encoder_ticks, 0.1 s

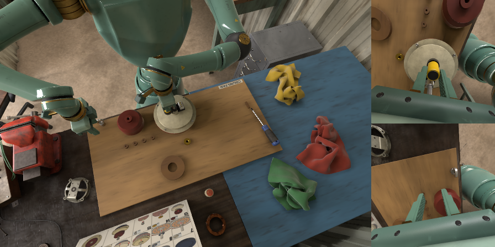R joints 102 68 -101 120 117 -97 -10, 423 -314 160, 1 1 -100, -100 -2 -1, 38. L joints 82 6 -79 96 119 -126 43, 425 -34 160, 0 1 -100, -100 -3 0, 26. Torso joints 290. Base. Camera 770 -78 801, -36 13 -93, 34 94 0
3213,2825,893,3408,3374,940,1930,38,2983,2119,1155,3138,3397,611,2537,26,290,0,0,2048

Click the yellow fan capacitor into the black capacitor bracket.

3213,2825,893,3408,3374,940,1930,38,2975,2119,1154,3137,3386,615,2532,1,290,0,0,2048
